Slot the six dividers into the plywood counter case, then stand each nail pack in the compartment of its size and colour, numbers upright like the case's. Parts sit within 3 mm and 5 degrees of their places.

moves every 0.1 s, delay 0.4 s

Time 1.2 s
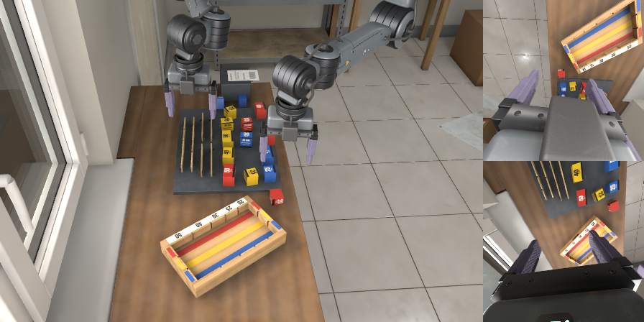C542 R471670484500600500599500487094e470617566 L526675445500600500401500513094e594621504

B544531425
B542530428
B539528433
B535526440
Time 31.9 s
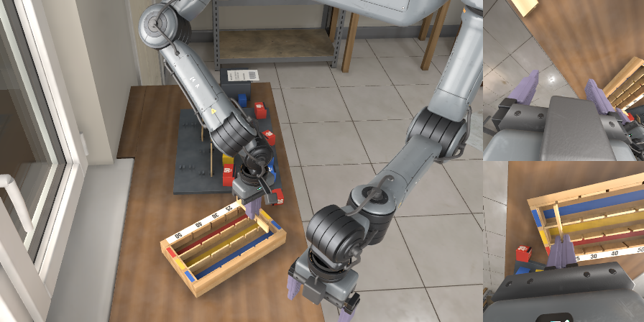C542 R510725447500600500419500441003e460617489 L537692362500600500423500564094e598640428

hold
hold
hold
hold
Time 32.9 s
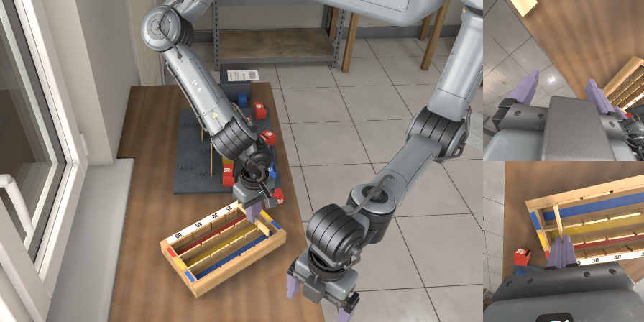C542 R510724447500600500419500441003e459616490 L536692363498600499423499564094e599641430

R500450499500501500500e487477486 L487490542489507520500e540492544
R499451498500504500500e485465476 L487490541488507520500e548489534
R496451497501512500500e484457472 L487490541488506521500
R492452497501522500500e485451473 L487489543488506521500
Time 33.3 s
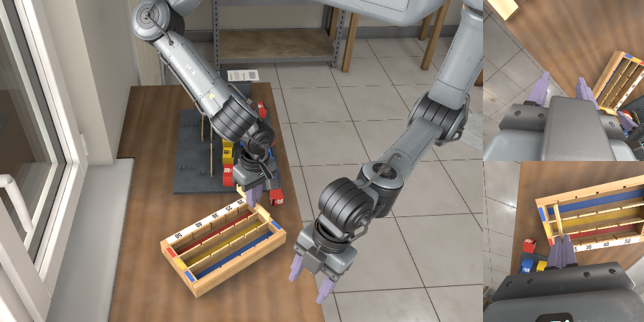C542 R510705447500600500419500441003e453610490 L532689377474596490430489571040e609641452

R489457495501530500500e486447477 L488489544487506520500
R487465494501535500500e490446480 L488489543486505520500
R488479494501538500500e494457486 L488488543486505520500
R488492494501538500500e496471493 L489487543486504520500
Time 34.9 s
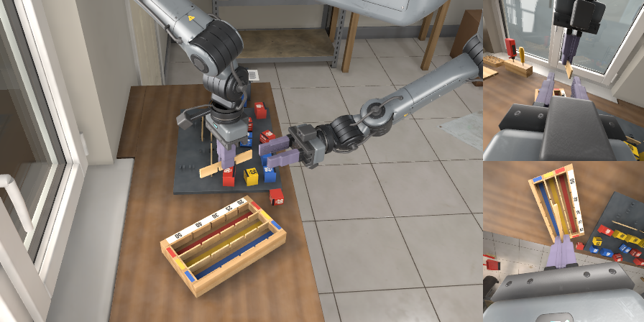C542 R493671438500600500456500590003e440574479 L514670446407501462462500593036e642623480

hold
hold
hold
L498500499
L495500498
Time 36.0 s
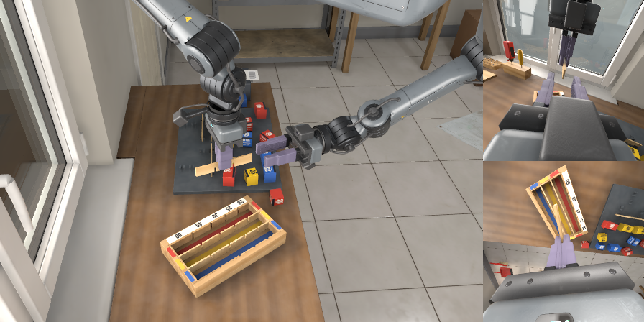C542 R492671437499600500462499593003e440575479 L511670445407500463463500593036e639625479

L491501496500500500500
L496500498
hold
L500500500500500500464
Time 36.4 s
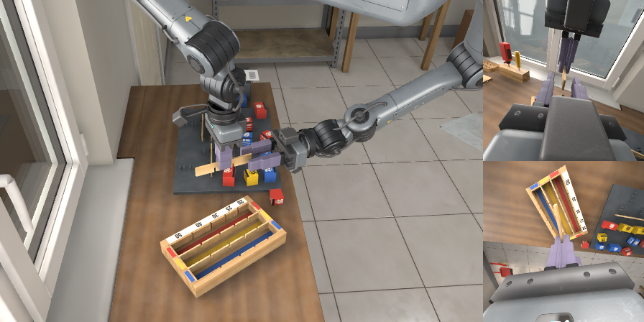C542 R492671437499600500462499593003e440575479 L502670441407500463463500593036e632629477

hold
L500500500
hold
hold
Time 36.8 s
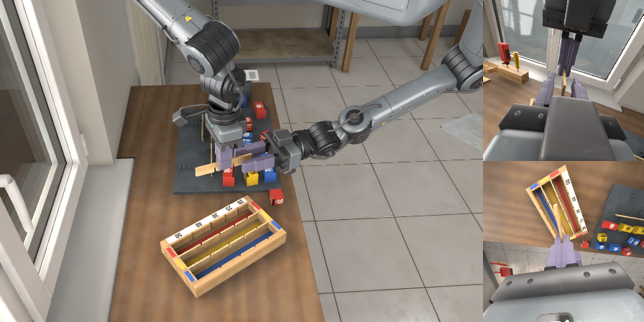C542 R492671437499600500462499593003e440575479 L500670440407500463463500593036e631629477

hold
hold
hold
R500500500500500500500
hold
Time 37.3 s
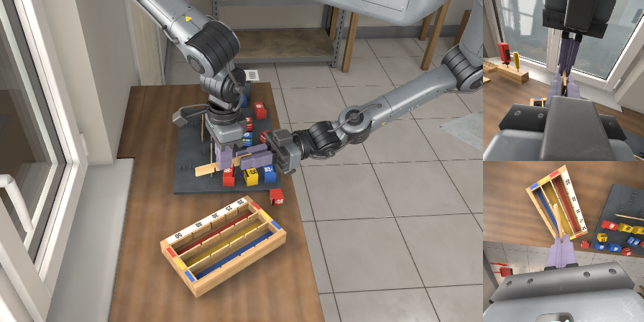C542 R492671437500600500462500593003e440575479 L500670441407500463463500593008e630629477

hold
L500500500500500500523
hold
hold
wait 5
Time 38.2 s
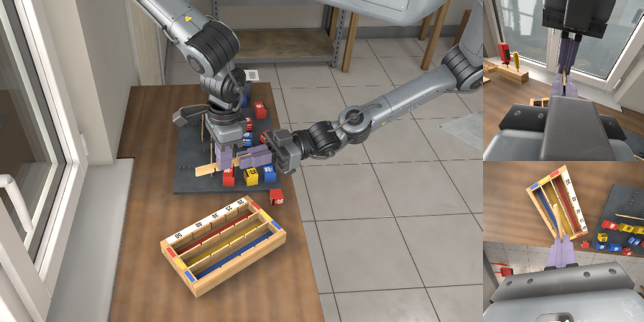C542 R492671437500600500462500593003e440575479 L500670440407500463463500593020e630629477

L502500501
L506500502
L517500507
L532500512
L541500516
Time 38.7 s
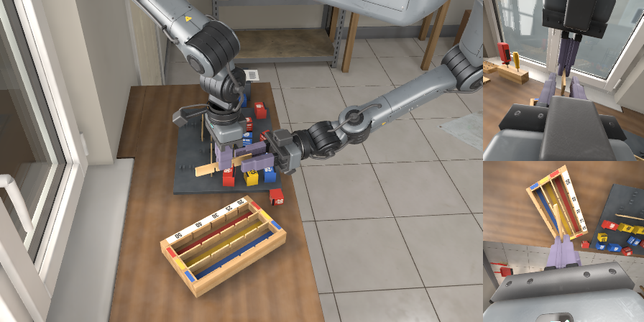C542 R492671437500600500462500593003e440575479 L501670441407500463463500593030e631629477

L543500517
L534500514
L520500508
R499500500 L509500503
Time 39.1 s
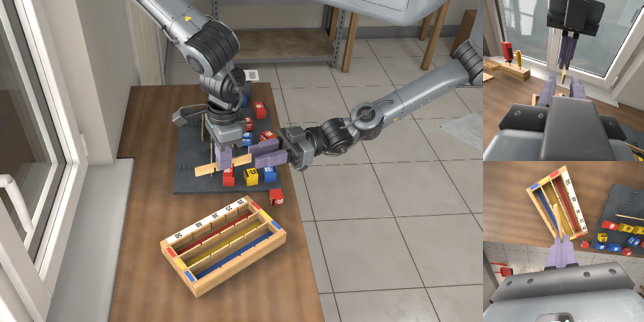C542 R492671437500600500462500593003e440575479 L513670445407500463463500593030e641624479

L503500501
hold
hold
R501503501500497500500e500499499 L500501495502500498500
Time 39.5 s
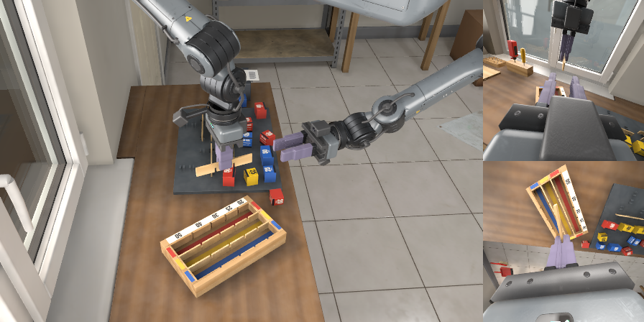C542 R492671437500600500462500593003e440575479 L523670450407500463463500593030e649619480

R503508501500493500500e501500497 L500504487504500495500
R506517502500483500500 L502509470509499488500e502496504
R509528505500473500500 L503513454515499481500
R511535506499467499500 L506516444519498477500
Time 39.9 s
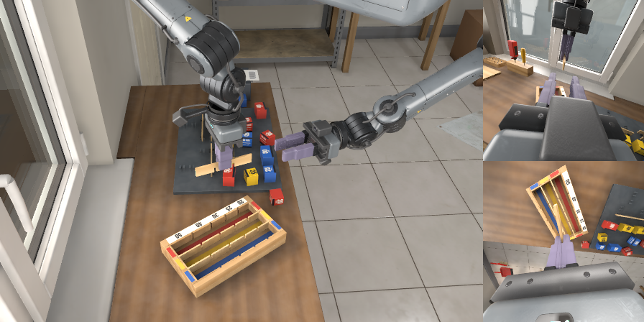C542 R492672438500600500461500592003e440574479 L524670449407502463463499593030e649619480

R513537506500464499500 L507517439520496475500
R512538506500463500500 L508518437521495473500
R512539506499463500500e514516488 L509518438521494473500
R513539507499462500500e515515487 L510517439519494473500
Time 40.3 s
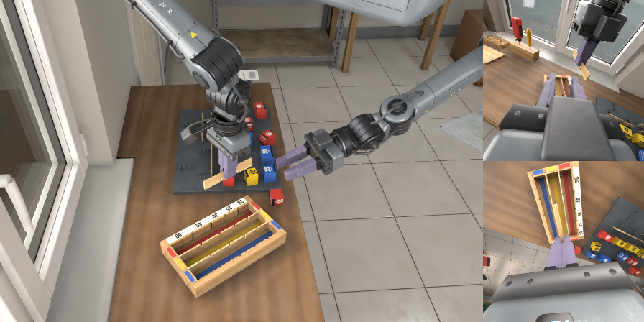C542 R496683439500600500430500571003e442580477 L525676431412532465460490591030e649619480

R513538507500462500500e516517488 L510517439518493472500e447534459
R512538506500462500500e515524496 L512516437518491471500e427530463
R511538507500463500500e514530504 L512515439517490471500e420522459
R512537508500464500500e515530507 L511514442516491471500
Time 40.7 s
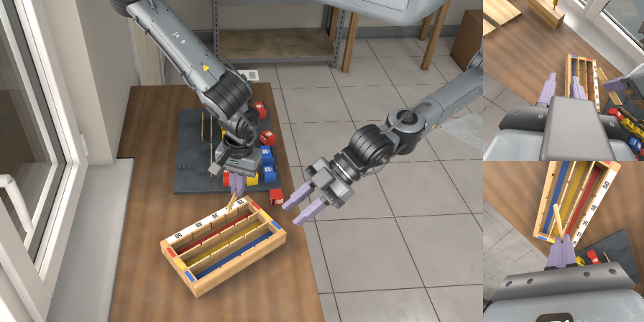C542 R502700442500600500402500522003e449587471 L529683403436573474446482583030e638631466

R512534506499466499500e515528508 L511512446514492473500
R509526503500474499500e511521508 L509507457510493478500
R506517503500483500500e508512503 L506505473506495485500
R503508503500491500500 L503503488503498492500
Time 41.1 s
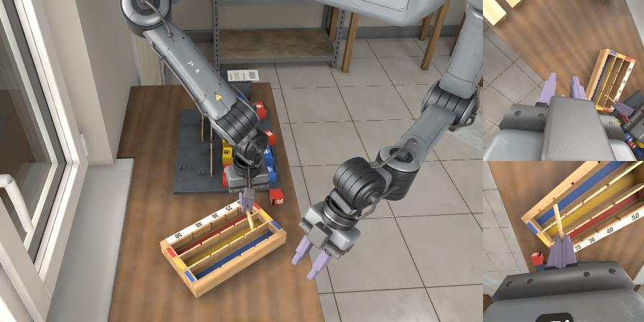C542 R507718446500600500406500466003e456599471 L534690376476597490429489570030e607641447

hold
L500501500
hold
hold
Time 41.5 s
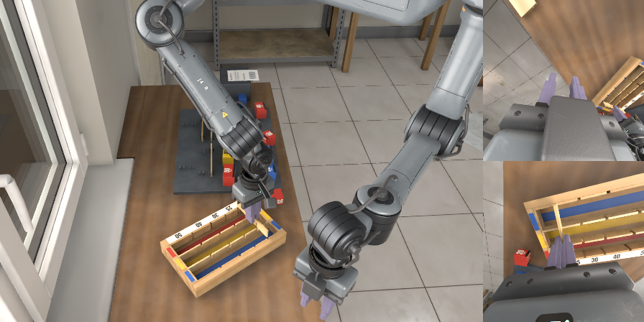C542 R510726447500600500420500440003e460606473 L536692362500600500422500563030e597640428

hold
hold
hold
hold
R500501500
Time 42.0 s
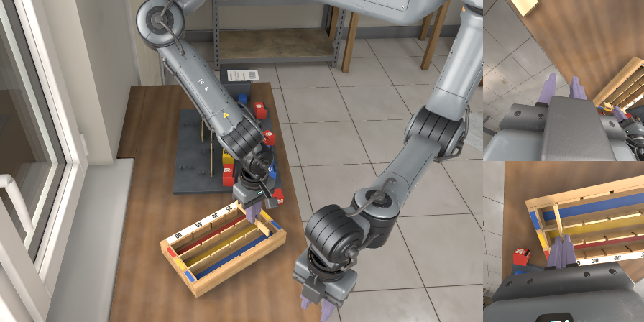C542 R510726447500600500420500440003e460605473 L536692362500600500423500563030e597640428

R500503500
R501506500
R501509499499500500500
R500511499
R499512500e505510506
R500511500e504512508
R500509501e503509507
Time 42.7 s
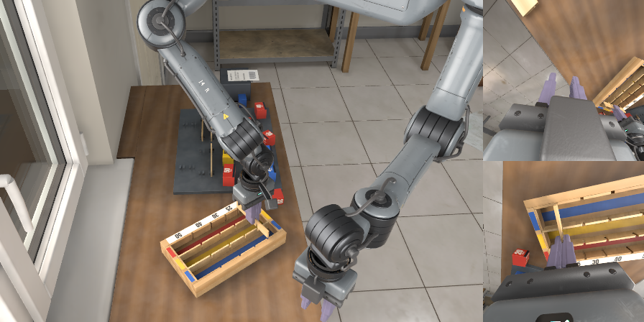C542 R510728447500600500420500440003e461607473 L536692362500600500423500563030e597640428

R500505500e503505504
R500502500
R500501500
hold
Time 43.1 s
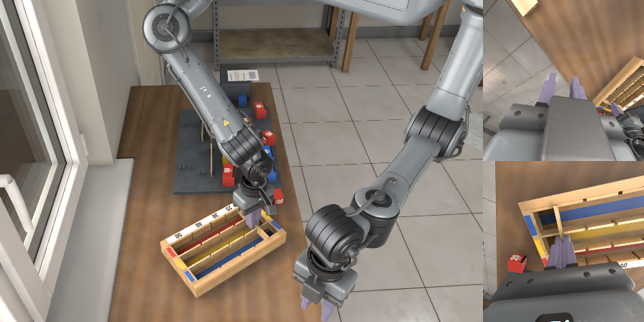C542 R510733447500600500420500440003e463611475 L537692362500600500423500563030e597640428

hold
R500501500500500500510
hold
hold
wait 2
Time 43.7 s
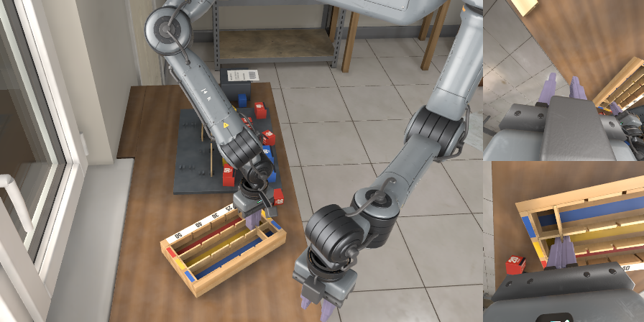C542 R510734446500600500420500440003e463611476 L536692362500600500423500563030e597640428

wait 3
R500494500
R500485500
R499472500500501500500
R499463502500502500504
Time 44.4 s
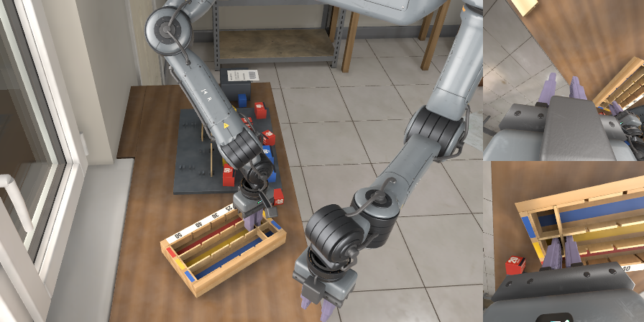C542 R510734446500600500420500440013e464611476 L536692362500600500423500563030e597640428

R496469509500509500500
R494482518501517500500
R491492528501526500500
R488498534500533500500
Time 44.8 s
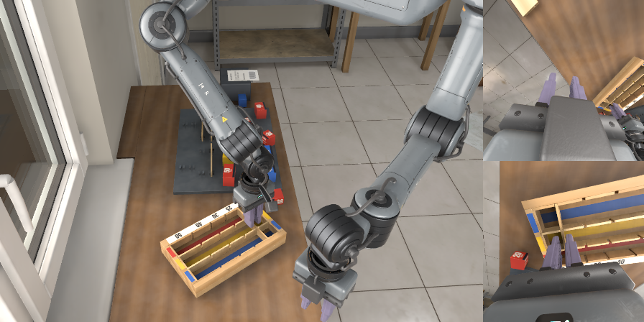C542 R510725447500600499419500441013e458606477 L537692362500600500423500563030e597640428

R486501538500537500500
R487501539500538500500
R487500539500537500500
R486500538500537500500
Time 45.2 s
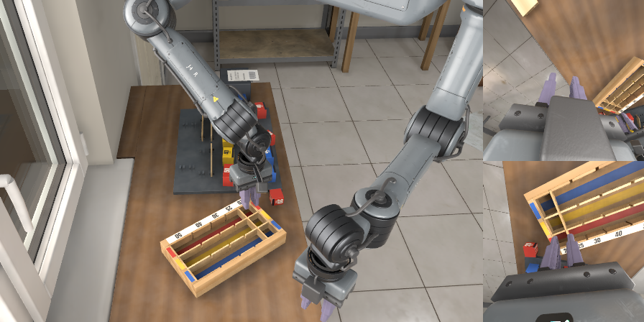C542 R507717456500600500405500469017e450606489 L537692362500600500423500563030e597640428

R486500538500537500500
R487500538500537500500
R487500539500537500500e495489543
R486500538500538500500e497487541
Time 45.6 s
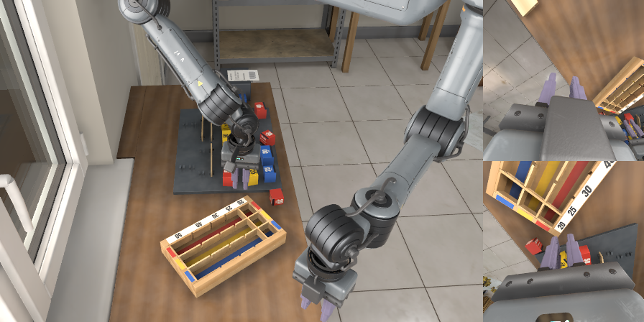C542 R501717473500600500403500526017e445605511 L537692362500600500423500563030e597640428

R486500538500538500500e499485541
R486501538500537500500
R487500538500536500500
R486500538500537500500
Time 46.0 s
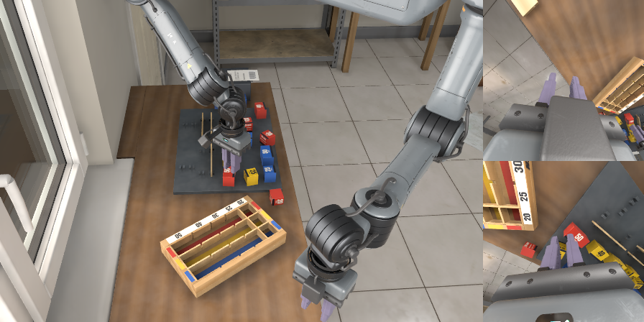C542 R494717490500600500434500575017e443601530 L537692362500600500423500563030e597640428

R486500538500537500500
R486500538500537500500
R487500538500537500500
R486500538500537501500
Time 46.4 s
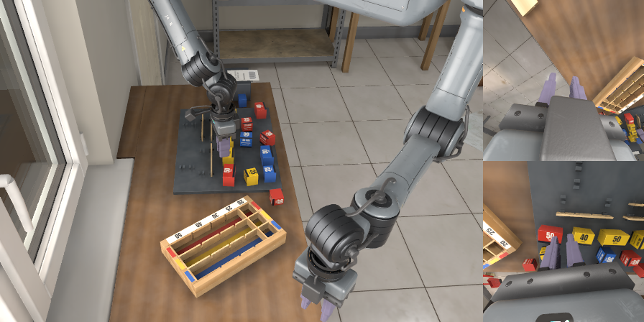C542 R488717507500600501485499599017e444593547 L536692362500600500423500563030e597640428

R486500538500537501500
R487500539500537500500
R486500539500537500500
R486500538499537500500
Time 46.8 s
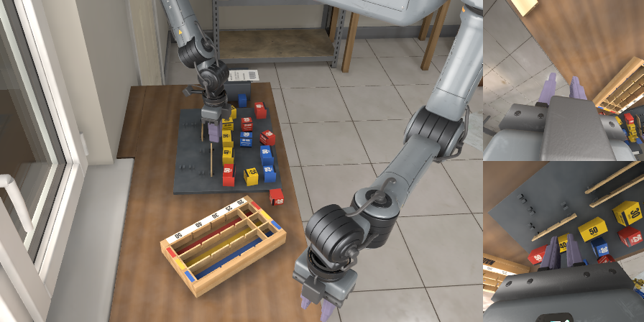C542 R482717524500600500542499591017e446585558 L536692362500600500423500563030e597640428

R487501537500537500500
R488502535500535500500
R490509526500527500500
R494516518500517500500
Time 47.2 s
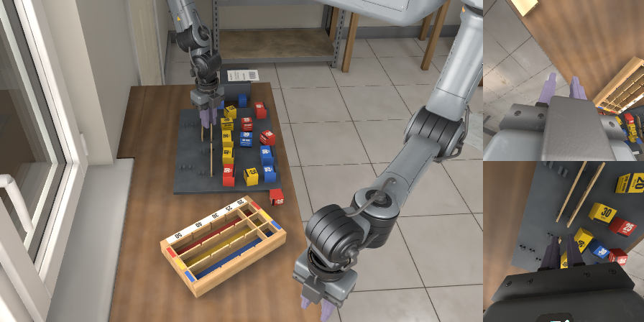C542 R476717542500600500585500553017e448578565 L536692362500600500423500563030e597640428

R498516508500509500500e500513494
R500512503
R499506499
hold
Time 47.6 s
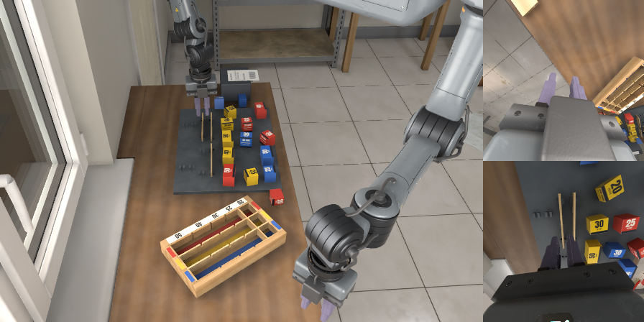C542 R471720555500600500600500510017e449579566 L536692362500600500423500563030e597640428

R500500500
hold
hold
R500504500
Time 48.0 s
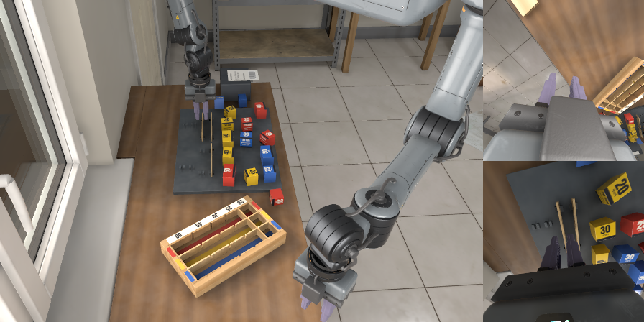C542 R471725556500600500600500504017e449582564 L536692362500600500423500563030e597640428

R500510501
R500518500
R501523500
R501519500
R500512500
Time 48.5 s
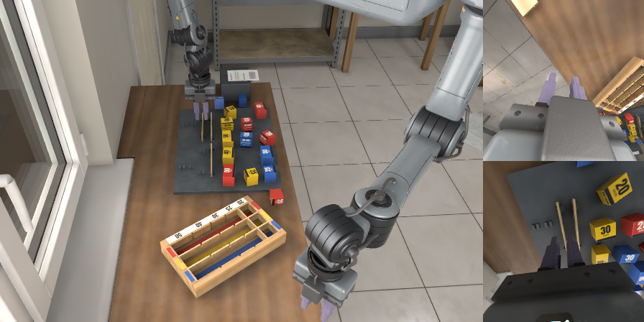C542 R470726556500600500600500505017e449584564 L536692362500600500423500563030e597640428

hold
R500501500
R500500500500500500483
hold
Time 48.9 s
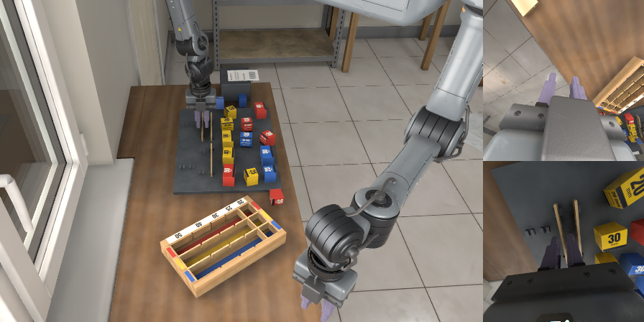C542 R471734556500600500600500505017e451591561 L537692362500600500423500563030e597640428

hold
hold
hold
hold
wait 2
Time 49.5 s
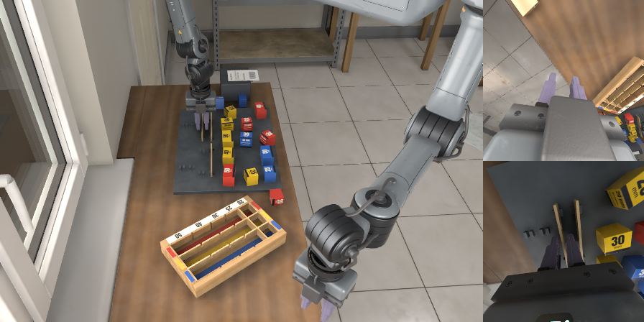C542 R471735556500600500600500505015e451592561 L536692362500600500423500563030e597640428

R500494500
R500485500
R499471500
R500461498
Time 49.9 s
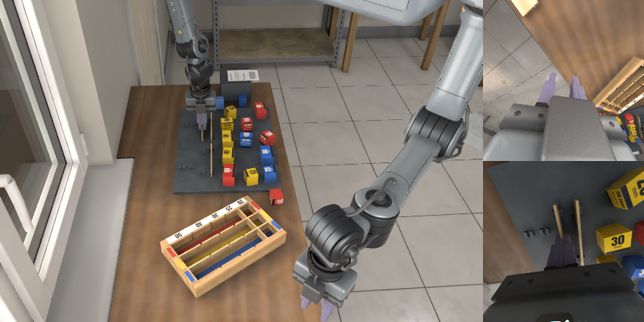C542 R471735556500600500600500505003e451592561 L536692362500600500423500563030e597640428

R502463489500499500500
R506472476500497500500
R512485459500494500500
R515496446500492500500
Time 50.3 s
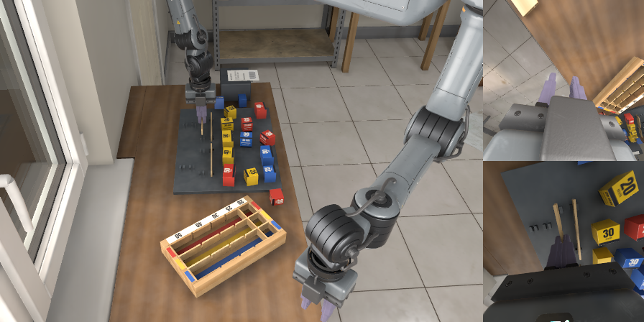C542 R471723556500600500600500505003e449581565 L536692362500600500423500563030e597640428

R517500438500491499500
R516500436500491500500e493525477
R516500437500491500500e493528471
R517500437500491500500e495530468
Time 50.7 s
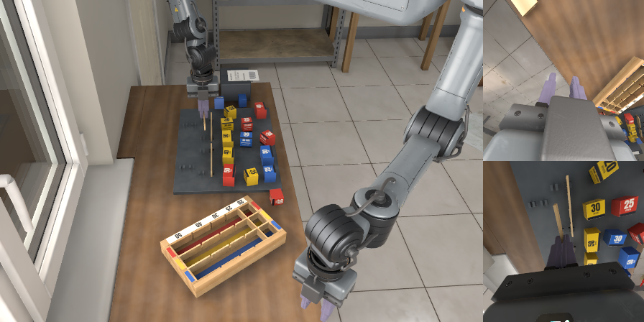C542 R475715540500600500599500513003e448578564 L536692362500600500423500563030e597640428

R517501437500491500500e497532463
R517501437500491500500e498533458
R516500437500491500500e501532454
R517500437500491500500e504530450
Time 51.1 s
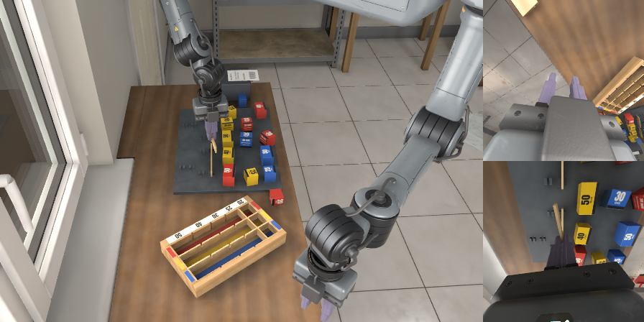C542 R482715512500600500596500527003e445590553 L536692362500600500423500563030e597640428

R517500437500491500500
R517500437500491500500
R517500438500491500500
R517501439501491500500
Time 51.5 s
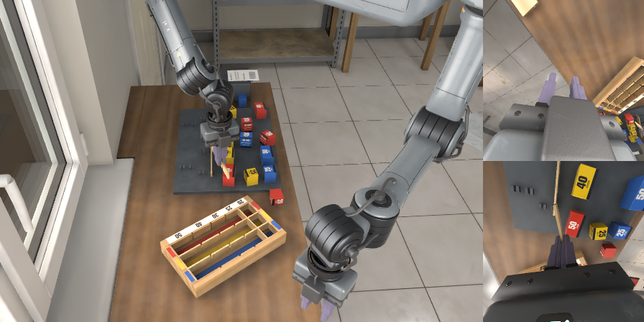C542 R490716484500600500592500540003e446604532 L536692362500600500423500563030e597640428

R515506443500491500500e519513445
R513512451500492500500e519509453
R508520469500495500500e518508470
R504524485
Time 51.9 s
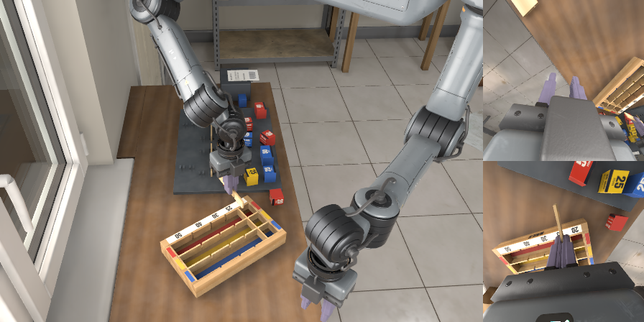C542 R497716456500600500585500553003e452614508 L536692362500600500423500563030e597640428

R501517496
R500507500
hold
hold
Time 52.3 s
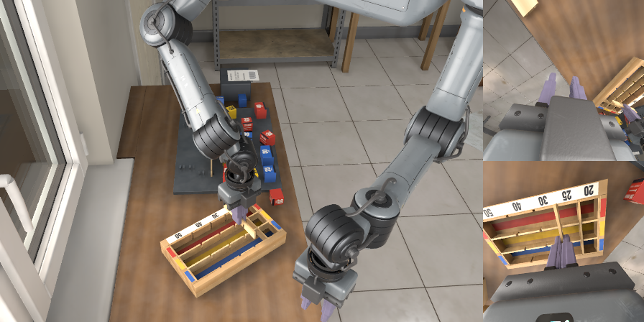C542 R501724440500600501581500559003e460618493 L537692362500600500423500563030e597640428

hold
hold
hold
hold
hold
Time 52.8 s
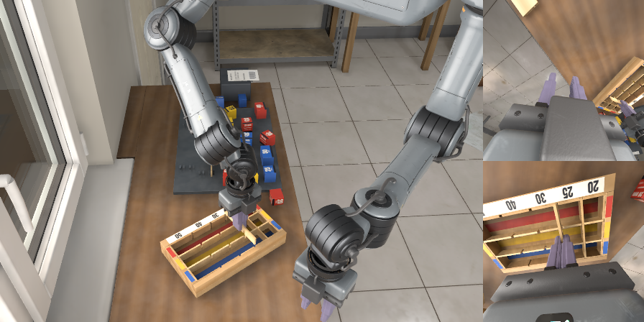C542 R501726440500600500581500559003e461619493 L536692362500600500423500563030e597640428

R500502500
R500503500500499500500
R501506500
R500510500
R500512500
R500512500
R500511500
R500509500
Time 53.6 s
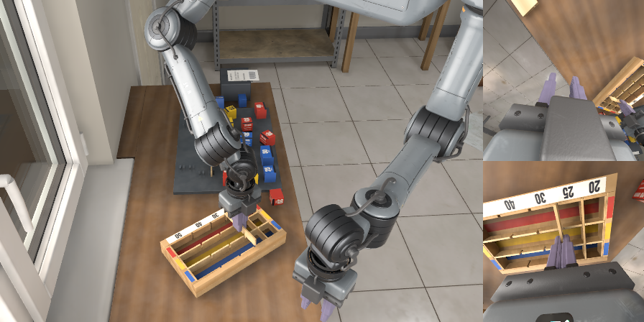C542 R502728440500600500580500560003e462620492 L536692362500600500423500563030e597640428

R500506500
hold
hold
R500502500
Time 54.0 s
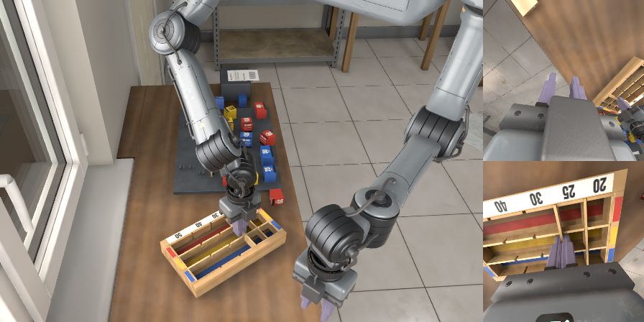C542 R502733440500600500580500560003e465621492 L536692362500600500423500563030e597640428

hold
hold
R500502500500500500510
hold
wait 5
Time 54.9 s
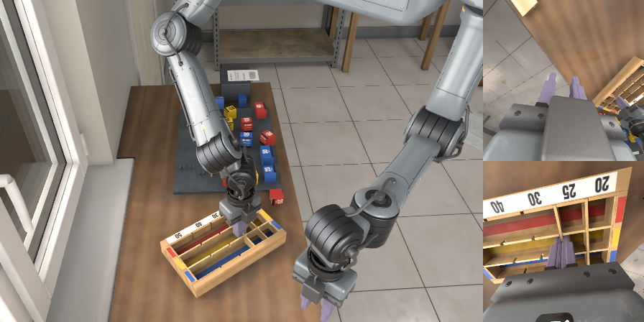C542 R502734440500600500580500560003e465621491 L536692362500600500423500563030e597640428

hold
R500493500
R500485500
R499473500
R498463503500501500504
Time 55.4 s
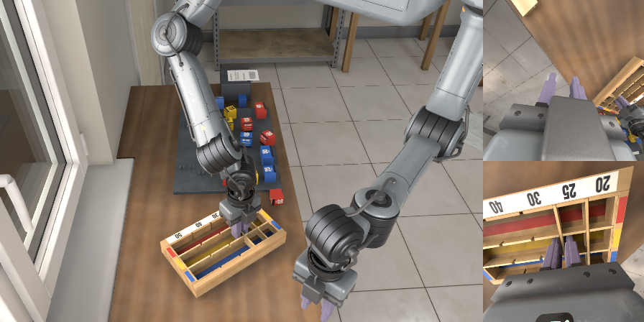C542 R502734440500600500580500560013e465621491 L536692362500600500423500563030e597640428

R495469514500504500500e481489515
R492481529500507500500
R488492545501510500500
R484498557501512500500
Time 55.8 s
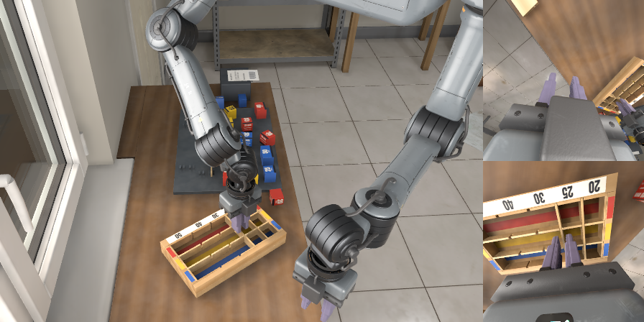C542 R501723441500600500581500559013e460618494 L537692362500600500423500563030e597640428

R482501562500514500500
R482501563500515500500
R482500563500514499500e487474555
R482500562500514499500e490470552
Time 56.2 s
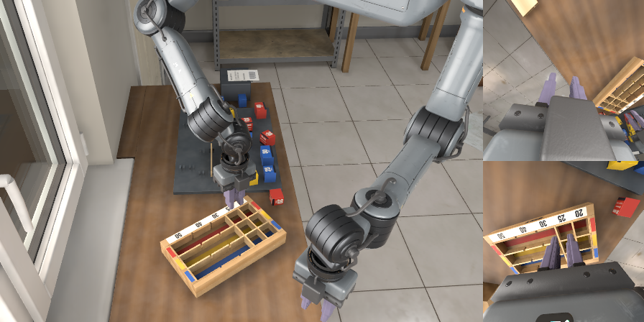C542 R496717459500600500588500547017e452614511 L537692362500600500423500563030e597640428

R482500562500514500500e494470550
R483501562500514500500e498470546
R484504555500513500500e500474537
R487509545500510500500e502482525
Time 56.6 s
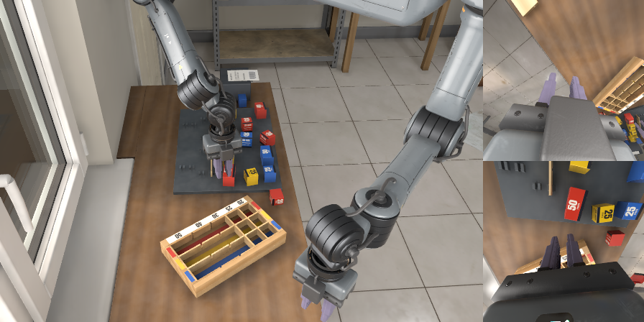C542 R488717487500600500597500526017e446604536 L536692362500600500423500563030e597640428

R492515527499506500500
R497518512499503500500
R499513503500501500500
hold
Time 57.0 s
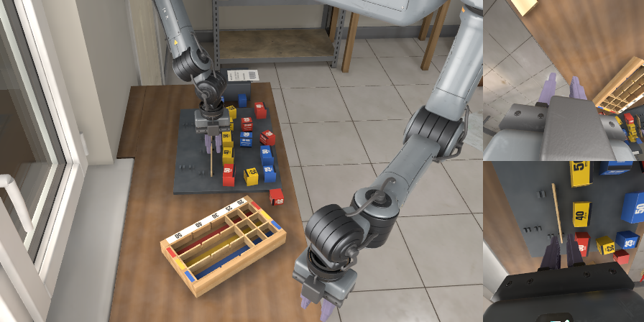C542 R481719511500600500600500507017e446593552 L536692362500600500423500563030e597640428

hold
hold
hold
hold
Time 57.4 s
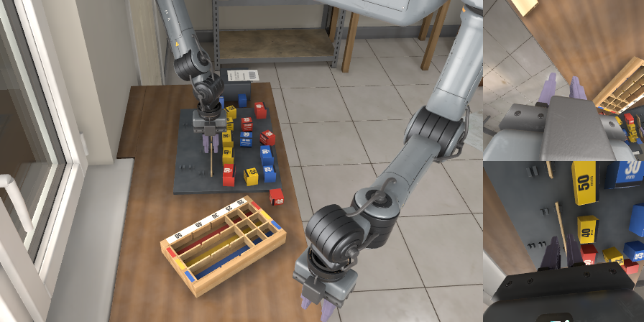C542 R480725514500600500600500505017e447595552 L537692362500600500423500563030e597640428

hold
R500505500
R500510500
R500517499
R500523500
R501520500
